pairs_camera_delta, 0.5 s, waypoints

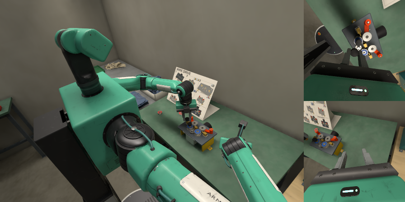R 372 189 738, 42 12 90, 89 11 -44, 50. L 209 104 972, 18 81 56, 98 -10 -17, 24. Base. Camera 851, -18 -81 -56

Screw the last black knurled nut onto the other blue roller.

R: position x=+0 y=+0 z=+0 | L: position x=+34 y=+5 z=-27 rotation rx=-3.8 ry=-17.8 rz=-12.1 grip=-10 | base forward=+0 left=-1 turn_left=+0.0
